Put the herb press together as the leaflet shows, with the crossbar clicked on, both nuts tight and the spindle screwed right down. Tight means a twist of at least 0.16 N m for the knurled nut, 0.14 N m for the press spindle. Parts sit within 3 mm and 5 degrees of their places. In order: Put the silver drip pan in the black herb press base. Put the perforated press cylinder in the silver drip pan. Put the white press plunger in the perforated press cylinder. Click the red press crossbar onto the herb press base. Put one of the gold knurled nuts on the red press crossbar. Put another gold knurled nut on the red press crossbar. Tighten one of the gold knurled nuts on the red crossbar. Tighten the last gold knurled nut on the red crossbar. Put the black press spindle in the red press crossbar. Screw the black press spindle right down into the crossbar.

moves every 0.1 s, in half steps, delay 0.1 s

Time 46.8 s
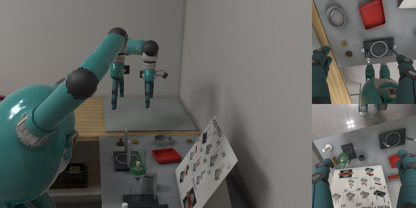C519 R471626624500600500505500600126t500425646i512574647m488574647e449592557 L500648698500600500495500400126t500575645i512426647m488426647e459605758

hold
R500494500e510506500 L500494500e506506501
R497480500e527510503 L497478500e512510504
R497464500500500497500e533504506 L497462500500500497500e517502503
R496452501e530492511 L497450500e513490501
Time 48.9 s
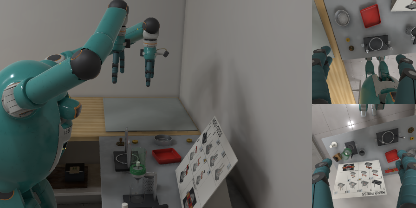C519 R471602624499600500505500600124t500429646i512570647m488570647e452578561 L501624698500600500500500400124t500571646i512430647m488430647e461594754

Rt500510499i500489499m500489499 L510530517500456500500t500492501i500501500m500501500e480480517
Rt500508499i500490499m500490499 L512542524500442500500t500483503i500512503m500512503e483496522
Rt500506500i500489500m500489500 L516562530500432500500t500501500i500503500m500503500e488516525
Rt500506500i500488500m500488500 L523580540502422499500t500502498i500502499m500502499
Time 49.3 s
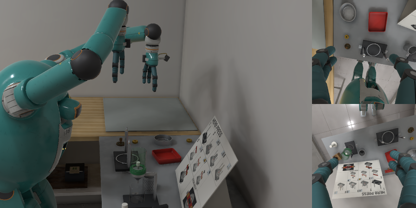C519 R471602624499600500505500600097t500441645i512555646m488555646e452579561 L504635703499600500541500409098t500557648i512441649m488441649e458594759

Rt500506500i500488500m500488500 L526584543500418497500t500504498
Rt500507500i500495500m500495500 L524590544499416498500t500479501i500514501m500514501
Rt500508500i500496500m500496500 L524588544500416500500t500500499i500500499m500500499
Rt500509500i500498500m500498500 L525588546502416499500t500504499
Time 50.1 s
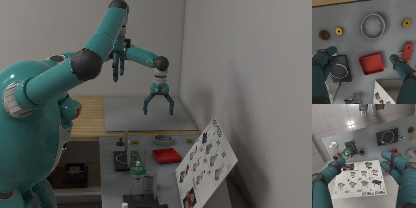C519 R471601624499600500505500600072t500452646i512542647m488542647e452578561 L515672721500600500600500506105t500561646i512439647m488439647e456607766

L523586543500418500500
L523580540500418497500
L520564532500424497500
L513546522500432497500
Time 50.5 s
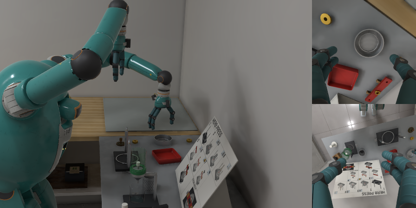C519 R471601624499600500505500600071t500455646i512543647m488543647e452578561 L521692730500600500573500569105t500561646i512440647m488440647e457617766

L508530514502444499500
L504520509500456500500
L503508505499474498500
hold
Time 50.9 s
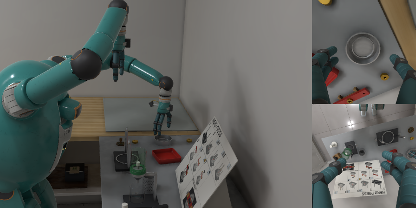C519 R471601624500600500505500600071t500455646i512543647m488543647e452578561 L522697733500600500547500588105t500561646i512440647m488440647e458619766

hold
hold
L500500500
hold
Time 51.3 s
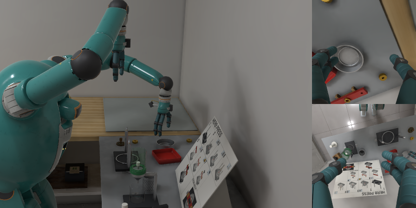C519 R471601624499600500505500600071t500455646i512543647m488543647e452578561 L522696733501600500546500589105t500561646i512440647m488440647e458619766

L501502492501506502500
L506506474501522502500
L510510459500534500500
L511512450500538500500
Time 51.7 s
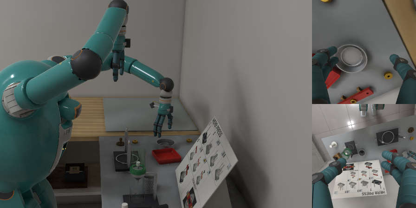C519 R471601624499600500505500600071t500455646i512543647m488543647e452578561 L523698729500600501555500583105t500561646i512440647m488440647e459620764

L511510450500538500500
L508510460500538500500
L506508474500532500500
L504504488500516500500
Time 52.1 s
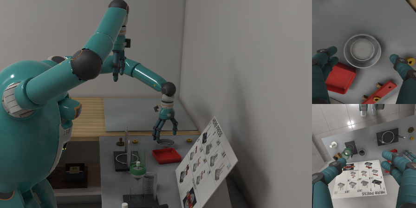C519 R471601624499600500505500600071t500455646i512543647m488543647e452578561 L525700719500600501578499562105t500561646i512440647m488440647e464623758

hold
hold
L500518500
L498536501
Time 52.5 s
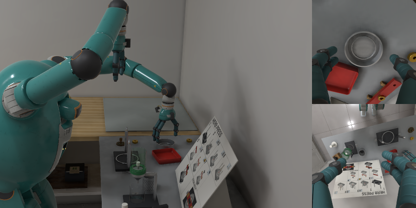C519 R471601624500600500505500600071t500455646i512543647m488543647e452578561 L525700719500600501579499561105t500561646i512440647m488440647e464623757

L498542501
L500534500e504510495
L500520500e502502496
hold
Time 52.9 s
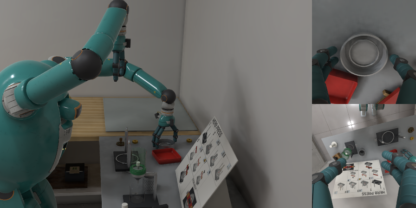C519 R471601624499600500505500600071t500455646i512543647m488543647e452578562 L525709719500600501579500561105t500561646i512440647m488440647e465627756

hold
hold
Lt500495500i500504500m500504500
Lt500487500i500512500m500512500
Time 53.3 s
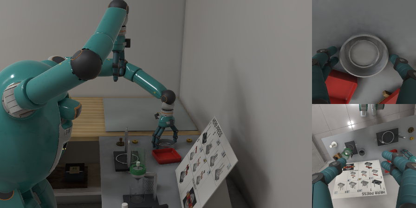C519 R471601624499600500505500600071t500455646i512543647m488543647e452578561 L525709719500600501579499561104t500561646i512440647m488440647e465627756

Lt500488500
Li500510500m500510500
Lt500506500i500501500m500500499
Lt500498501i500506501m500505501
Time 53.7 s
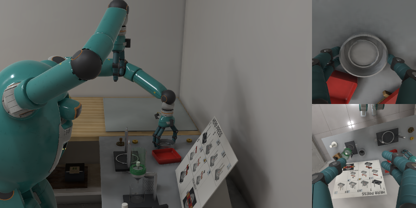C519 R471601624499600500505500600071t500455646i512543647m488543647e452578561 L525709719500600501579499561088t500554646i512449647m488449646e465627756

Lt500488501i500511501m500510501
Lt500480500i500515500m500515500
L500498500t500482500
L500484500t500478498i500519498m500518498
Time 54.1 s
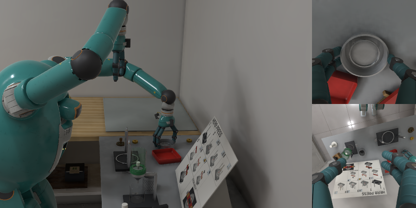C519 R471601624499600500505500600071t500455646i512543647m488543647e452578562 L525709719500600501579499561085t500553646i512451647m488451647e465627756

L498468497
L483454490
L465446481m500517499
L452448463
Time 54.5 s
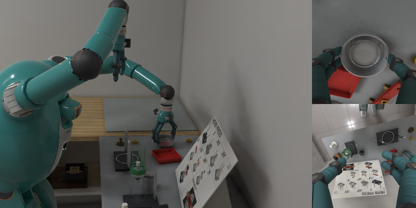C519 R471601624499600500505500600071t500455646i512543647m488543647e452578562 L521699717501600501579499561084t500554646i512452647m488452647e463621759

L442460443498500501500
L441474427498498501500
L443484420498496501500
L447490418497496502500
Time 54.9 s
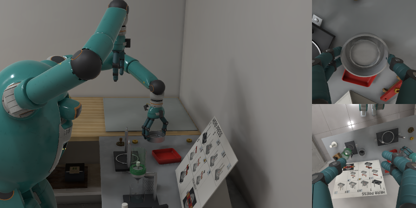C519 R471601624499600500505500600071t500455646i512543647m488543647e452578561 L508693702500600500578500562084t500554645i512452647m488452647e463617759

L447494418498496504500
L444500417500496503500
L441504419498496501500e522500462
L434508431497496502500e517500468
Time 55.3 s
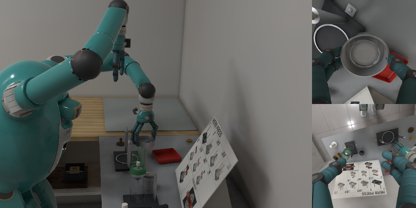C519 R471601624499600500505500600071t500455646i512543647m488543647e452578562 L495693684499600499576501565084t500554645i512452647m488452647e468618751

L432512445497496502500
L439514462498496501500
L449520477
L470526489498498501500
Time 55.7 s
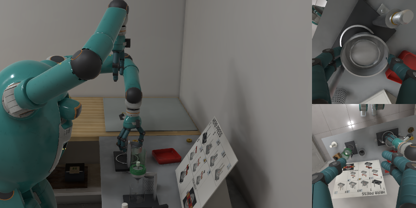C519 R471601624499600500505500600071t500455646i512543647m488543647e452578561 L483696676498600498574502567084t500554645i512452647m488452647e470619748

L488528496
L496518501
hold
hold
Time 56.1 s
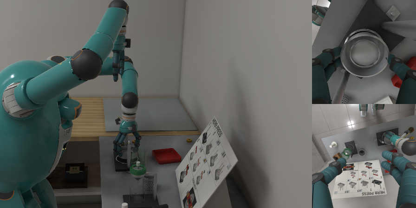C519 R471601624499600500505500600071t500455646i512543647m488543647e452578562 L480700675498600498574503567084t500554645i512452647m488452647e470622747

hold
L499508498504500499500
L498516497506500498500
L498514497503500498500
L499512498
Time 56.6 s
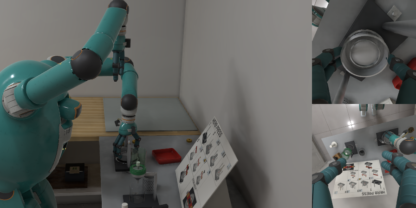C519 R471601624499600500505500600071t500455646i512543647m488543647e452578561 L480703674499600500574501567084t500554645i512452647m488452647e471623745

L500510500
L500508500
L500508500
L500512500
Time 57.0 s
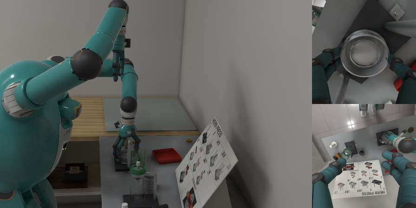C519 R471601624500600500505500600071t500455646i512543647m488543647e452578561 L480705674499600500574501567084t500554645i512452647m488452647e471624745

L500508500
hold
L500506500500500500500
hold
hold
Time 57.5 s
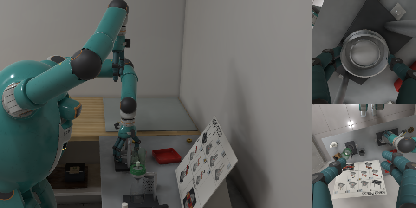C519 R471601624499600500505500600071t500455646i512543647m488543647e452578561 L480706674500600500574500567084t500553645i512452647m488452647e471625744

R512528499500514500500e492498489 L500504500501498502500t500483500i500513500m500512500
R523560498500528500500e484496477 L500504500501494502500t500494500i500504500m500504500
R531580495500532500500e488504476 L500504500500494500500t500501500i500499500m500499500
R537592496502530499500e502520482 L500502500500494500500t500502500i500498500m500498500
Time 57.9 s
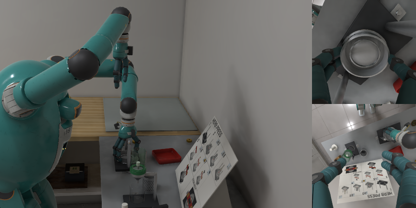C519 R475613623499600500521500598071t500455646i512543647m488543647e450578558 L480706674500600501572500569086t500555645i512451646m488451646e471625744

R539596497502530499500 L500498500t500503500i500497500m500497500
R538598495500530500500 L500494500500496500500t500504500i500496500m500496500
R538596495499530498500 L500480500t500507500i500491500m500491500
R538598495500530497500 L501470502t500504500
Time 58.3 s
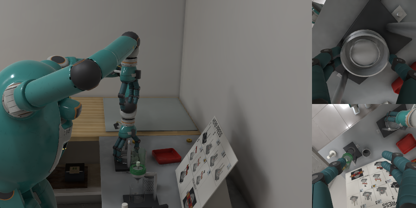C519 R483632623500600500540500592071t500455646i512543647m488543647e452584556 L480705674499600501570500571093t500558645i512448647m488448647e471625744

R537598493502530499500 L506466505t500501500i500495500
R537598493500530500500 L514468512
R539598492500530500500 L527468525500502500500
R539598492502530499500 L543466536
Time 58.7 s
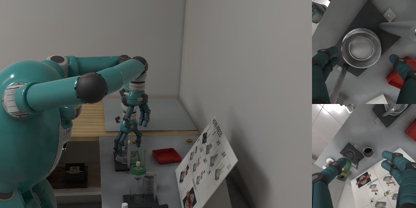C519 R492656621500600500563500578071t500455646i512543647m488543647e458597555 L483697677500600501570500571102t500560645i512441647m488441647e470620748

R539596492502530499500 L557462546500502500500
R539596490500530500500 L566462549e486472525
R538592488499522498500 L573462549500502500500
R535586490500514497500e511540509 L578464545
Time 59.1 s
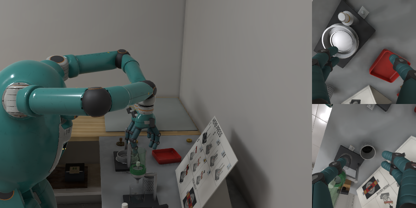C519 R500675619500600500577500564071t500455646i512543647m488543647e461606556 L495689686500600500571500570102t500560645i512441647m488441647e467615752

R529570492 L582466540500502500500
R520554493 L581468536500502500500
R511530495500500500500 L576472532500504500500
R504508499 L570474529
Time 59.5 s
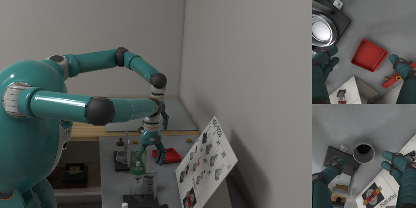C519 R505690617500600500579500561071t500455646i512543647m488543647e463615558 L515681695499600500573501568102t500560645i512441647m488441647e467613751

L556478524
L542484517502502499500
L523492508
L507498503
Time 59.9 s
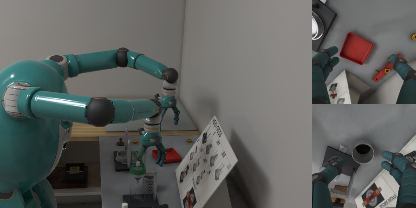C519 R505690617500600500579500561071t500455646i512543647m488543647e463615558 L525677699499600500574501568102t500560645i512441647m488441647e469612748

hold
hold
R498518497500508500500 Lt500488500i500508500m500509500
R498538494500516500500 Lt500485500i500512500m500512500
